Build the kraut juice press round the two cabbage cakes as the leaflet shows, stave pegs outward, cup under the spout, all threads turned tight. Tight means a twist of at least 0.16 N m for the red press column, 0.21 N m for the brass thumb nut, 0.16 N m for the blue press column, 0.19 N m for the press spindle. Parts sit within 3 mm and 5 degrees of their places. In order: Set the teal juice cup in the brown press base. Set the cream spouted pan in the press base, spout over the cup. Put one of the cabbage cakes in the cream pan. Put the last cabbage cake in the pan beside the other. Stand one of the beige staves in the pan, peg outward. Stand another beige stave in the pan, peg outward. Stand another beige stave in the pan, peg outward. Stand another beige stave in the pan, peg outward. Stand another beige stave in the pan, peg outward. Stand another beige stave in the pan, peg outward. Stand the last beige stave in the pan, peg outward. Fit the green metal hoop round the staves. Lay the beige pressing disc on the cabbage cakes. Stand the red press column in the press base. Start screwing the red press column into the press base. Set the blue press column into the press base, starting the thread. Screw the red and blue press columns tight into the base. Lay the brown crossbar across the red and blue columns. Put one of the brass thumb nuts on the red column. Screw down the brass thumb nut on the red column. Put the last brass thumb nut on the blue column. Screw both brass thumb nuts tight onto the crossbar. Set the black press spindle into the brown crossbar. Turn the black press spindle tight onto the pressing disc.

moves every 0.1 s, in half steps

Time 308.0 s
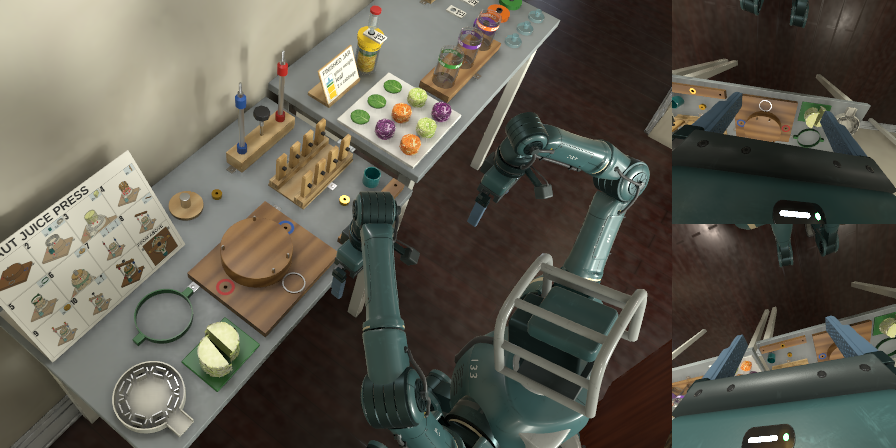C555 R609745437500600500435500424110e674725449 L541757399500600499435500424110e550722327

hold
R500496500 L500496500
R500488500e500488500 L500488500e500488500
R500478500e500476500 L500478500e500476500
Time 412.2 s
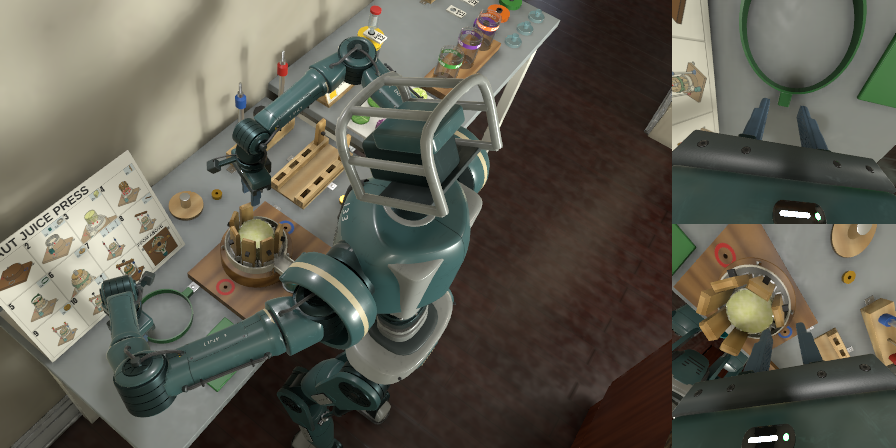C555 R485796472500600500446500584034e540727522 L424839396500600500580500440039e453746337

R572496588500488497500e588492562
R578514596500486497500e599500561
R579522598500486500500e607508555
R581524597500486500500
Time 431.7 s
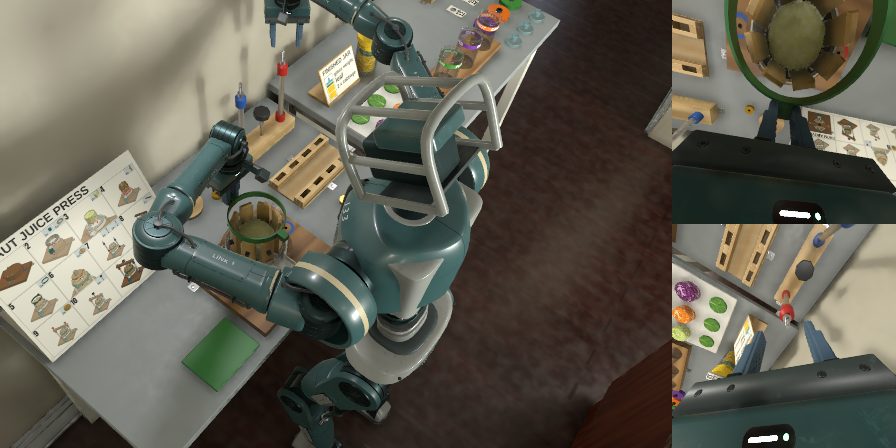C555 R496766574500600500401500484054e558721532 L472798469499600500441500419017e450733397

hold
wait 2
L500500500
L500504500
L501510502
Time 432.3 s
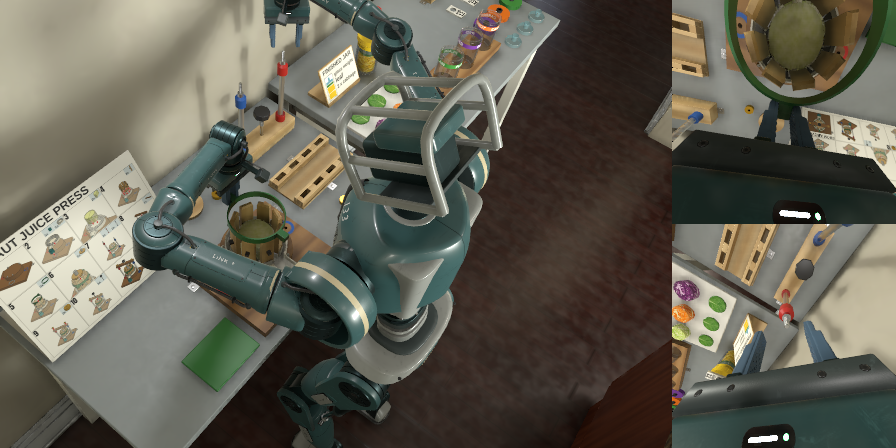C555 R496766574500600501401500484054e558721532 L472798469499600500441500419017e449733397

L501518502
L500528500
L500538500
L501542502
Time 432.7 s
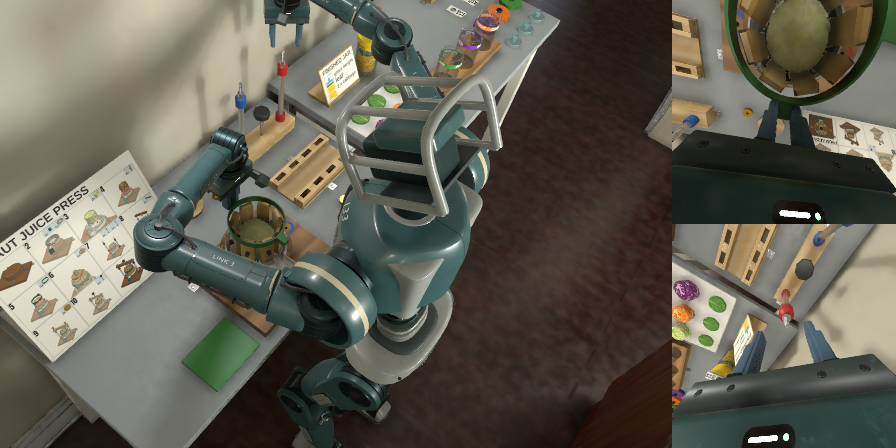C555 R496766574500600501401500484054e558721532 L472802469499600500441500419017e450736398

L501542502
L502530499
L500516500
L500506500
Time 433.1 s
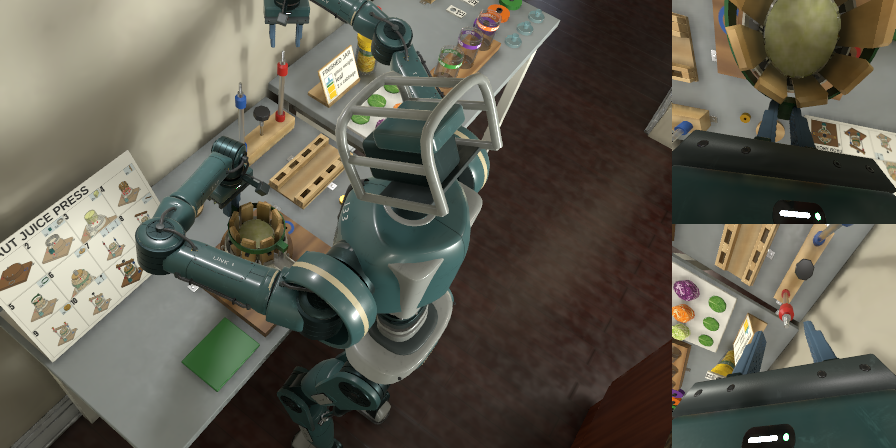C555 R496766574500600501401500484054e558721532 L473810469499600500441500419017e450740398

hold
hold
L499500498500500500515
hold
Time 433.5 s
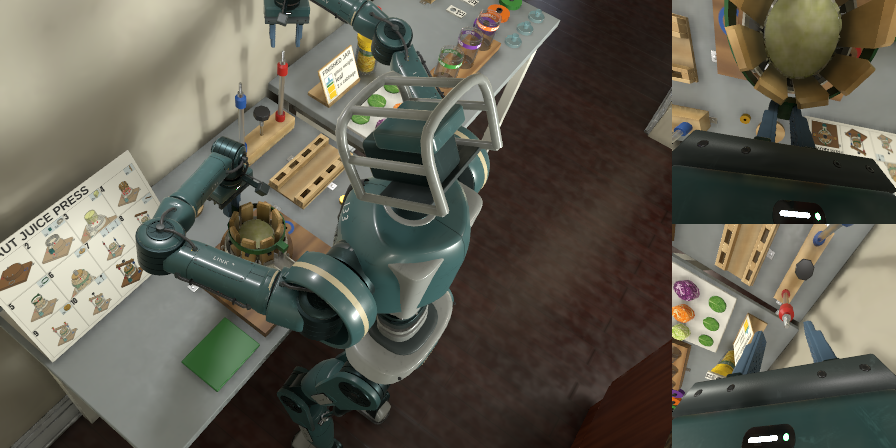C555 R496766574500600501401500484054e558721532 L473810469500600500441500419022e450740398

hold
hold
L500498500
L500484500
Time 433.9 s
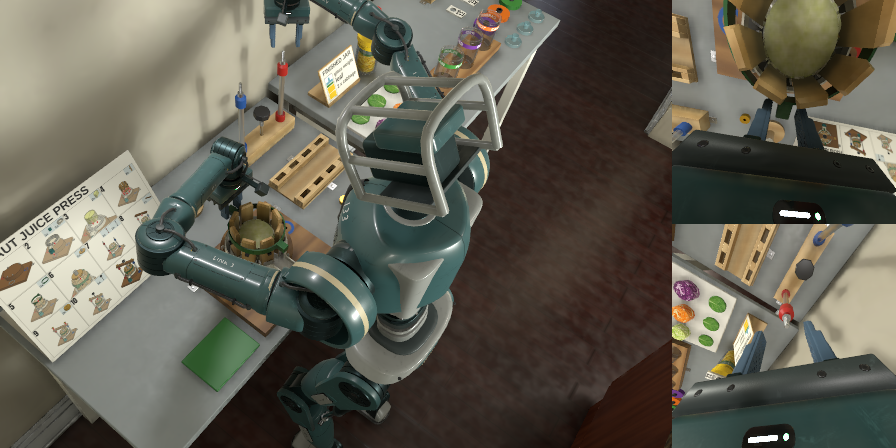C555 R496766574500600501401500484054e558721532 L473810469500600500441500419032e450740398

L498468501500500500518
L493446508500496503500
L482436516502492506500
L462462533502482513500
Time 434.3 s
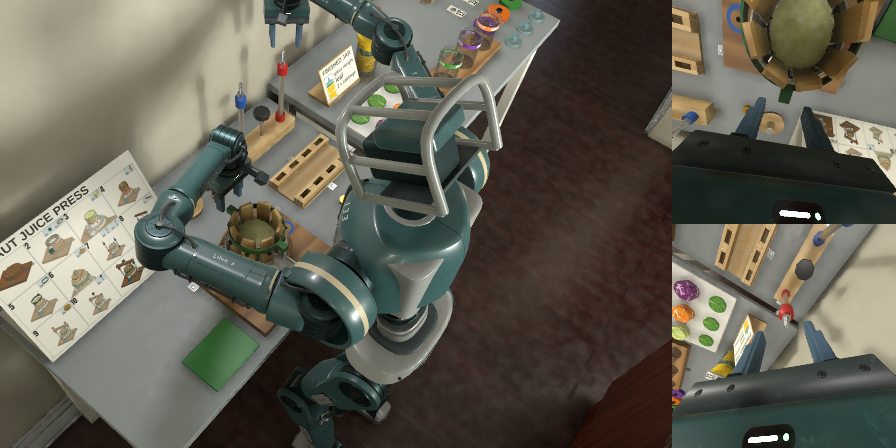C555 R496766574500600501401500484054e558721532 L471800470498600501443499418050e450735399

L441502548503472518500
L431544558505466521500
L426570562509464523500
L429584559509466523500
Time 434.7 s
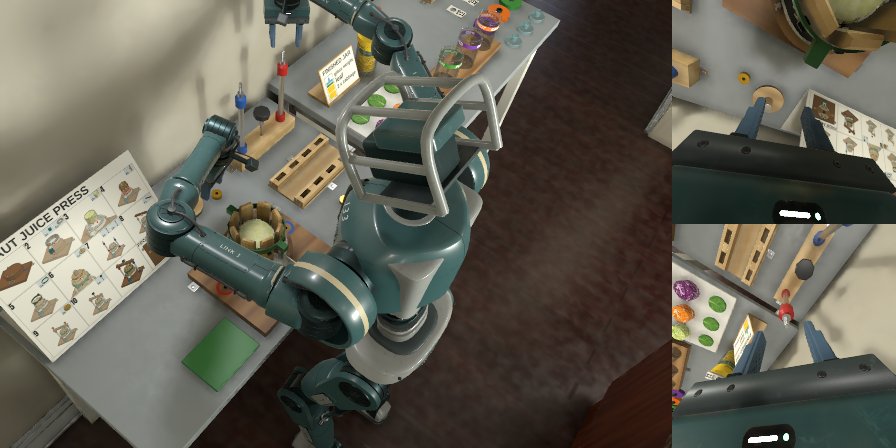C555 R496766574500600501401500484054e558721532 L457807482483599502464496407050e454738408

L430590556511468522500
L438590551510472520500
L446584545510476517500
L464564532508484511500
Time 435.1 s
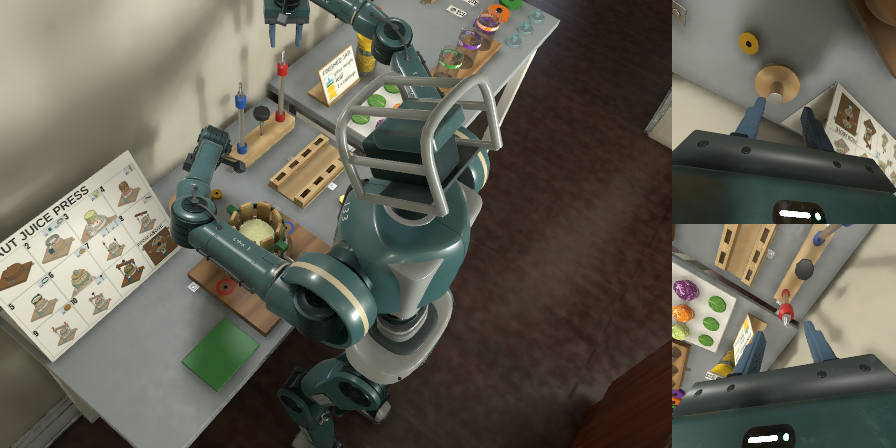C555 R496766574500600501401500484054e558721532 L444825493469595503485498401050e462749419

L480544517506492508500
L490522507
L497508502
hold
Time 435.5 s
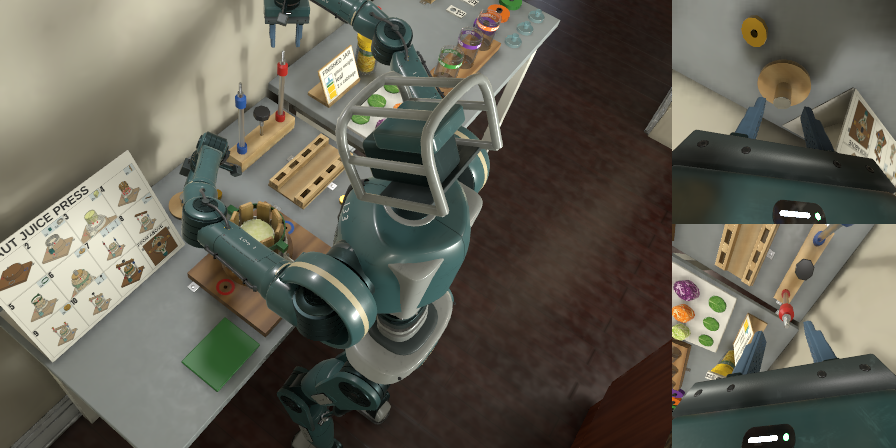C555 R496766574500600501401500484054e558721532 L441831495466594504489500401050e465753422

L503500500500500500500
L500500500
L498504501500506500500
L497510500500514500500
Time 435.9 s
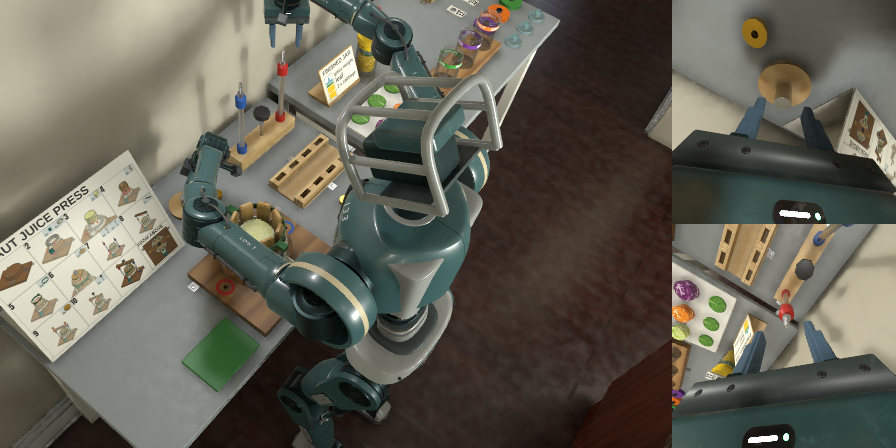C555 R496766574500600501401500484054e558721532 L441831495466594505487500401050e465753422

L493522500500520500500
L487534502500522500500
L482542503500516500500
L485544503500510500468
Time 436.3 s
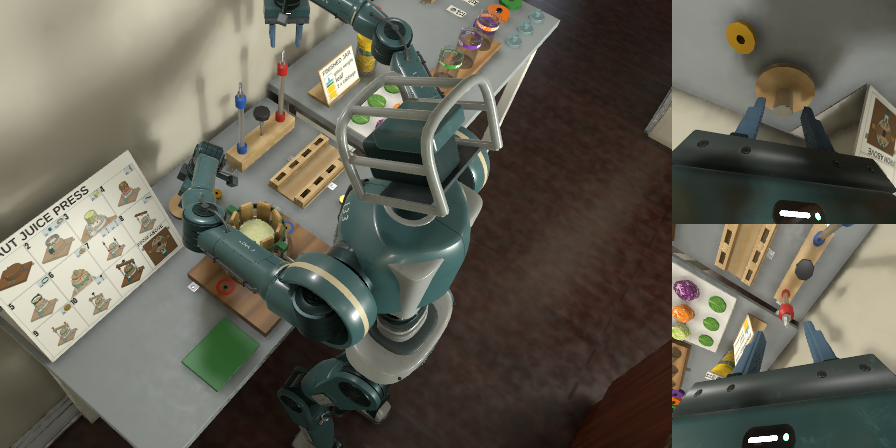C555 R496766574500600501401500484054e558721532 L439838495467594509473500404050e465757421

L490532503
L494518502
hold
hold
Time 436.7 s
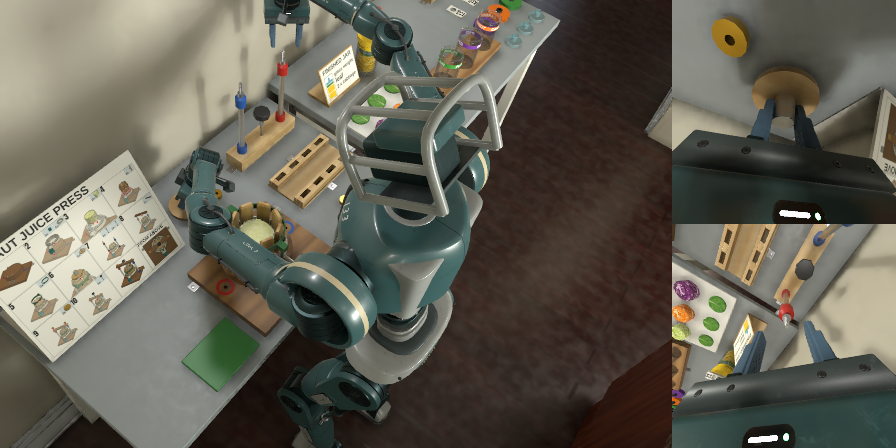C555 R496766574500600501401500484054e558721532 L438842496467594510472500404028e468760422

hold
L502486499
L506468495
L515436489
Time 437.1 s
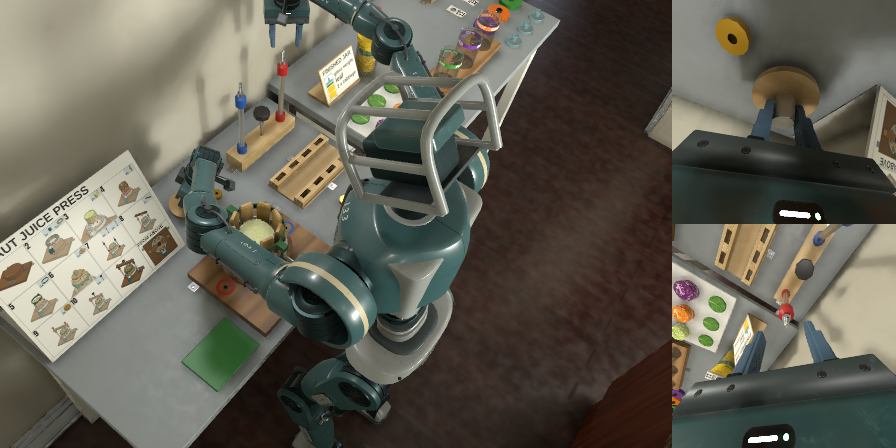C555 R496766574500600501401500484054e558721532 L438839495467594510472500404027e466758421

L527410480
L537394473
L545392467
Re500498500 L550392463e472422461
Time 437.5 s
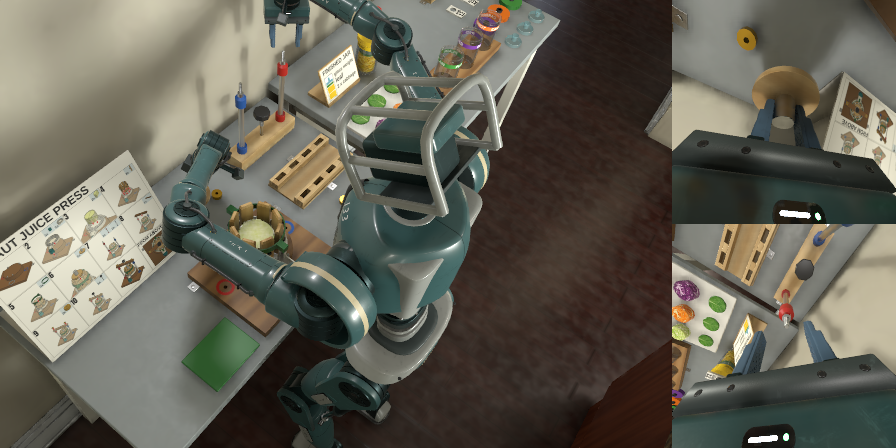C555 R496766574500600501401500484054e558721532 L445819490467594510472500404027e457744413

L552396459e480424465
L555398457
L562406452
L573426447
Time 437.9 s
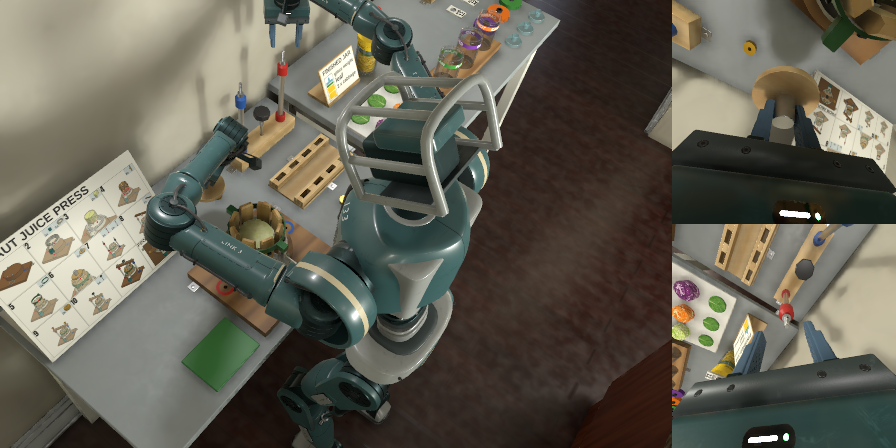C555 R496766574500600501401500484054e558721532 L455800482467594510472500404027e453729405

L582450440
L589474432
L592490430
L591500431
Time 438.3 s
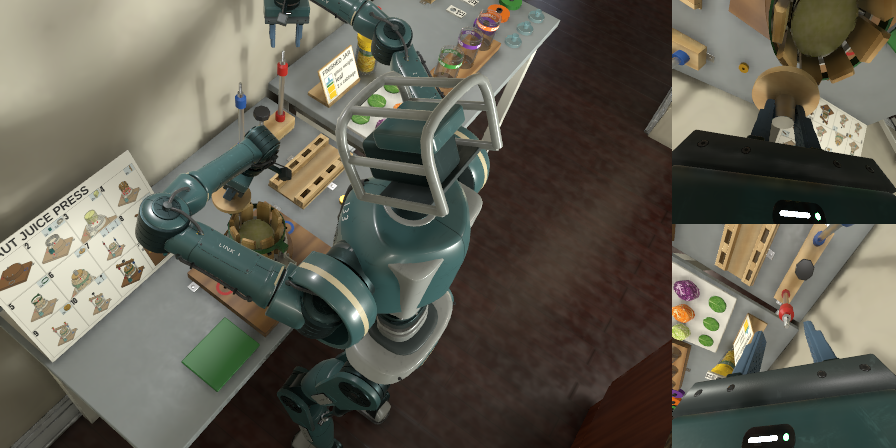C555 R496766574500600501401500484054e558721532 L475791467467594510471500404027e452723400

L583504437
L560506453
L537504473
L516502488
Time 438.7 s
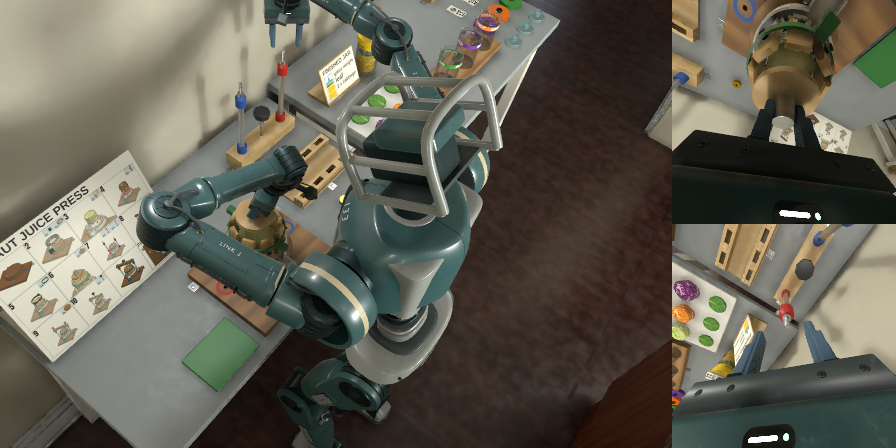C555 R496766574500600501401500484054e558721532 L488792457467594510472500404027e453723401

hold
hold
hold
R498506501500502500500 L500502500
R497514502 L500504500501500502500
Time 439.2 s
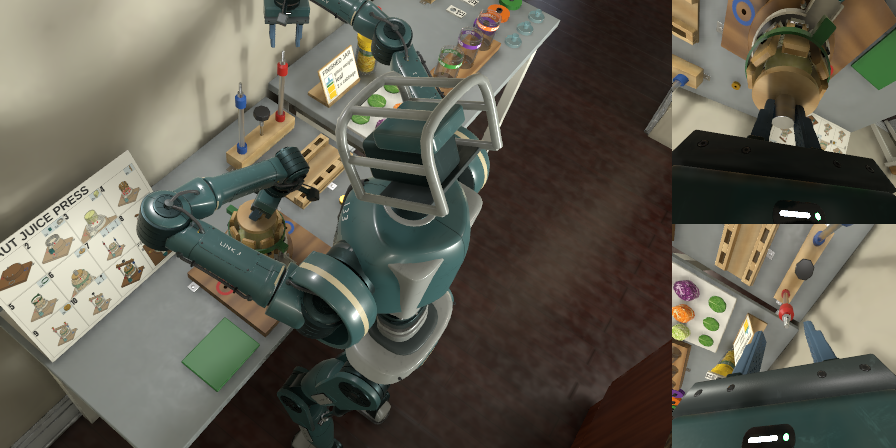C555 R496766574500600501401500485054e558721532 L488792457467594510472500404027e453723401

R495530504 L500510500
R495548504 L500516500501500502500
R497568502 L498524501500500503500
R498578501 L500530500
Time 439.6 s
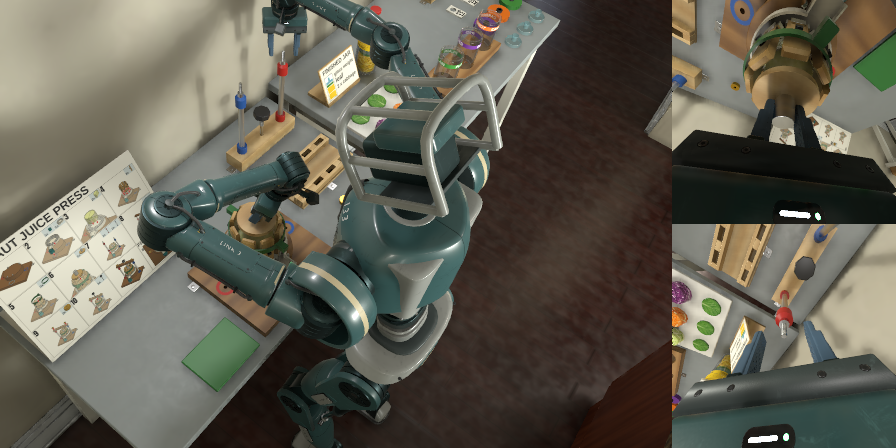C555 R495776574500600500401500485054e558726533 L488796457466593510472500404027e453725402

R501576502 L501540502
R500564500500500500465 L500548500
R500544500 L500548500
R500524500 L502540499
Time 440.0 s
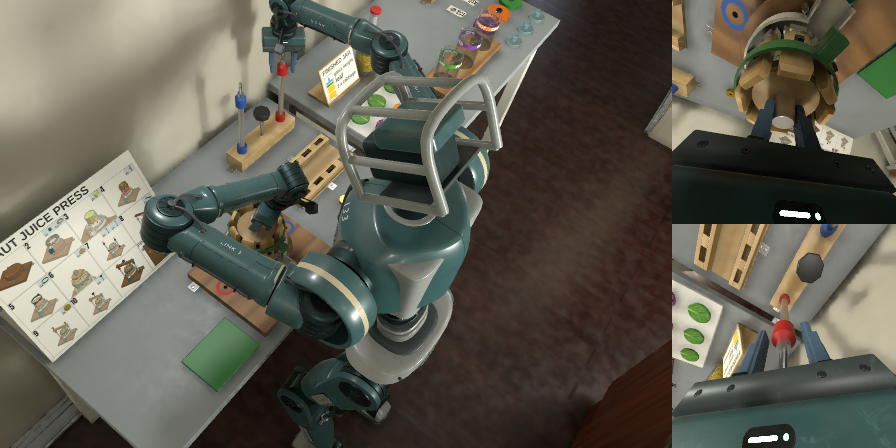C555 R495790575500600500401500485041e559732534 L488805457465593510472500404027e453730404

R500510500 L503526500
L501512502
L498504501
R500502500500500500500
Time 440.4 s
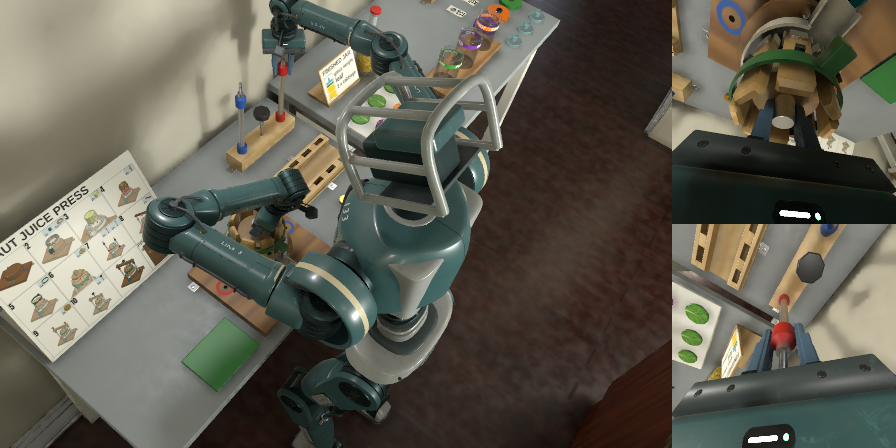C555 R495791575500600500401500485029e559732534 L488809457465593510472500404027e453732405

hold
hold
R500492500 L500500500501500502513
R500478500
R500450500 L500500500500500500500
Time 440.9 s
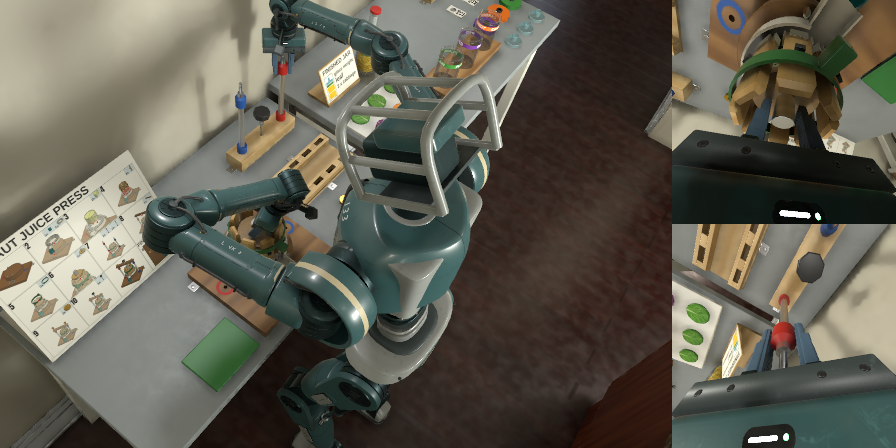C555 R495790575500600500401500485029e559731534 L488809457465593510472500404035e453733405

R501422494 L500496500
R503400483 L502484499
R505394466 L499466496
R506408441 L496444488e492460476
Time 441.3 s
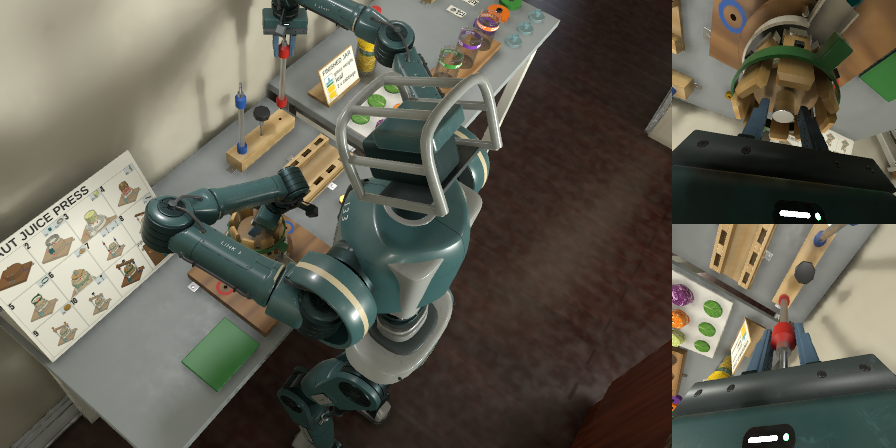C555 R496770571500600501401500485029e561723534 L488806457465593510472500404040e453730404

R505430415 L488432474499500496500e491450457
R495458395e537466503 L475446446498500494500e478464422
R484482383 L462470418497500490500
R469494379 L451490399496500488500
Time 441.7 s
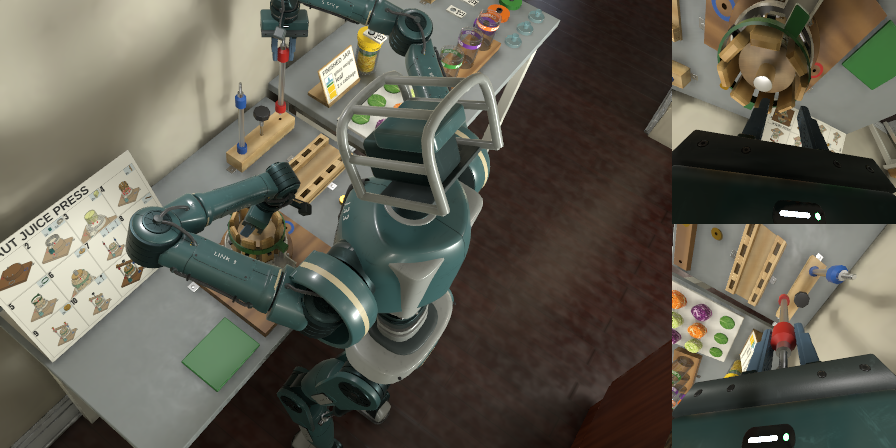C555 R495760550500600501401500485029e568715534 L483795446469595509472500404040e449723389

R459498379 L447500390496500488500
R449498383 L446504389496500488500
R444498387e447484472 L442506391495500486500
R437498387e438484463 L441510392495498486500
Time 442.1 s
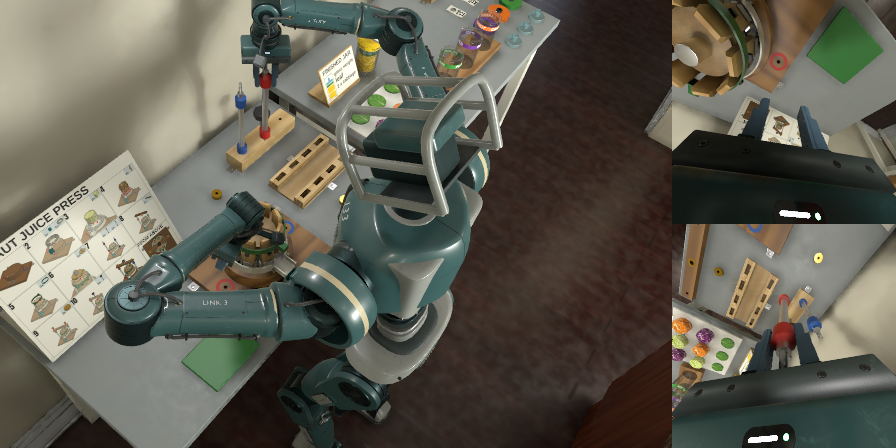C555 R485760525501600500401501485029e560713530 L472795423479598507471501404040e448727354

R437498390501500502500e434484457 L442512391495498486500
R437500390 L448512389493500488500
R437498390 L453512385495500489500
R441498389 L455512384496500488500
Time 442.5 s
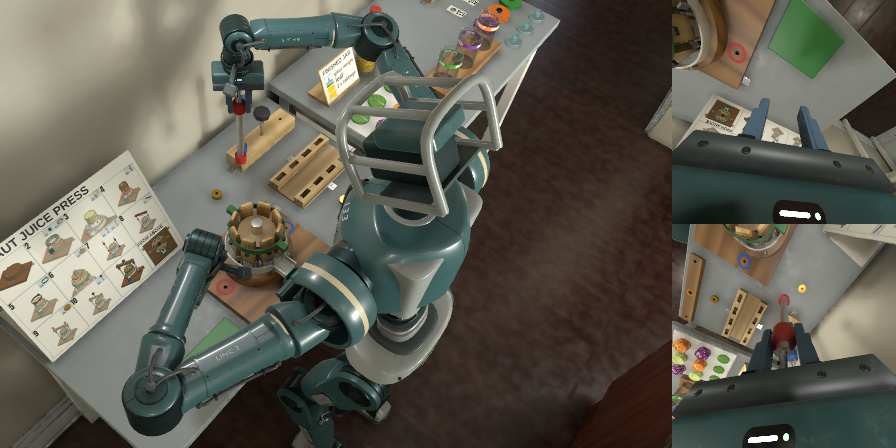C555 R474760505500600501401500485029e545711520 L462797403487599504472500404040e462735323

R446498389 L453512385496500488500
R453498385 L452510391495500489500
R461498382 L455510401495500489500
R474498380 L466508426496500491500e546520471
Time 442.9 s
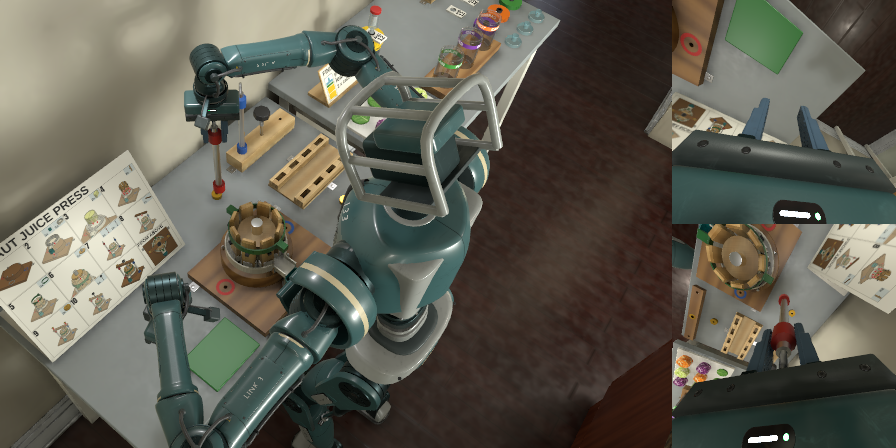C555 R462760477500600501401500485029e532710506 L451800377497600501472501404040e481742306

R486498376 L479506454
R503498376e475484439 L490502480
R519500380
R533512389 L500498500
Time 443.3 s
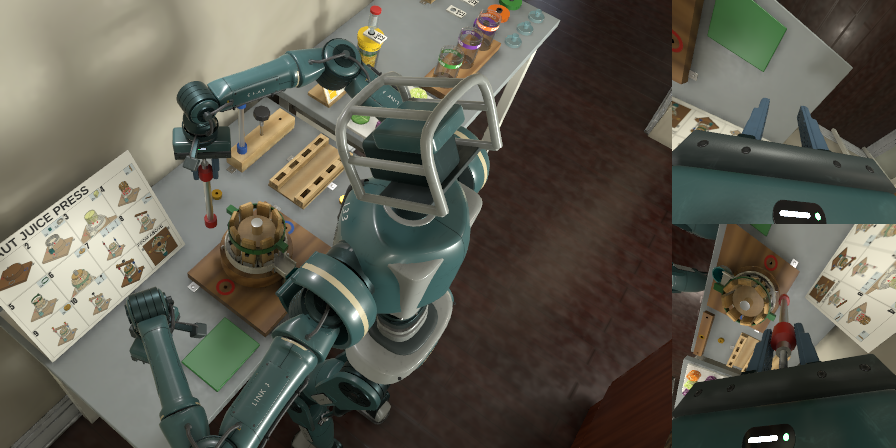C555 R462760454500600501401500485029e525708492 L448800370500600501472500404040e484744304

R540528399
R540554419
R532576442
R521590465
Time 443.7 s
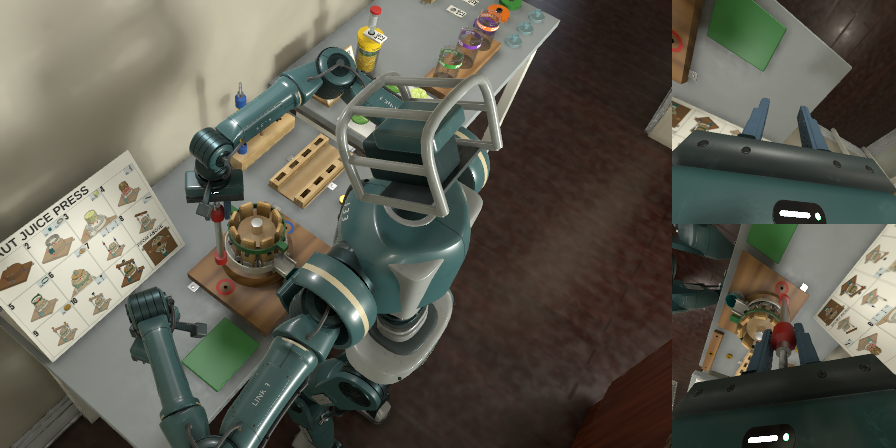C555 R470768435500600501401500485029e523710487 L448800370499600500472500404040e484744304

R511586482
R505570494
R500550500
R500530500
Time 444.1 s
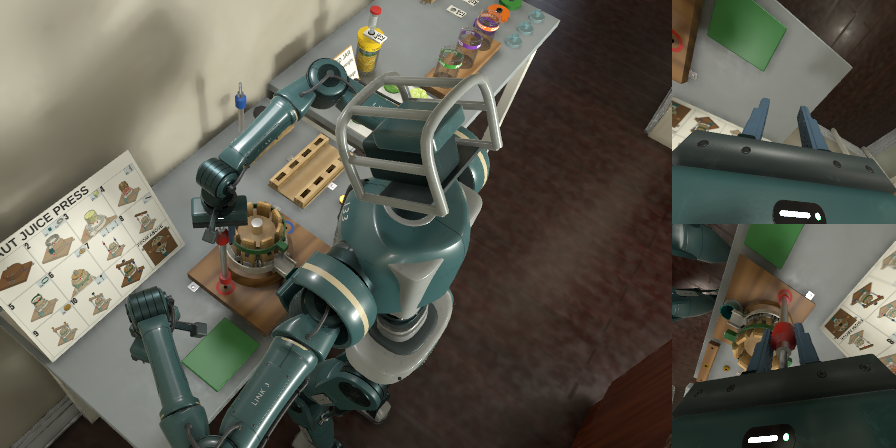C555 R472786431501600500401501485029e520717487 L448800371499600500472500404040e484744304

R500514500
R500506500
hold
hold
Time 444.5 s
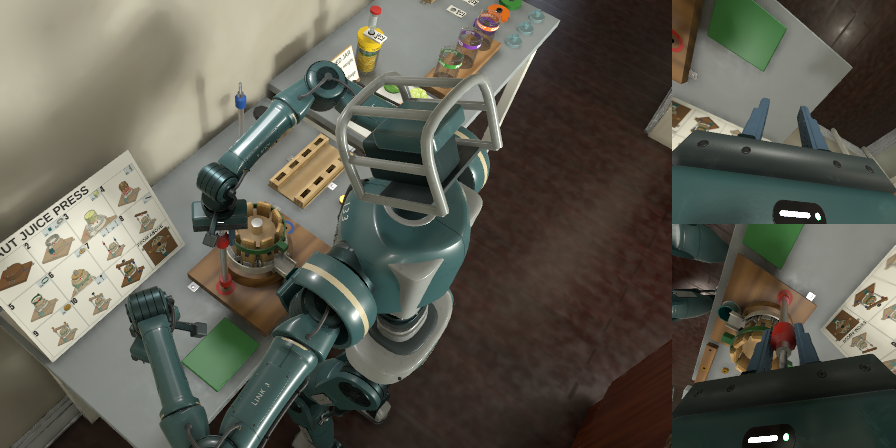C555 R472788431500600500401501485029e520718487 L448800371499600500472500404040e484744304

hold
R500498503
R500500503
R498504504
R498510504
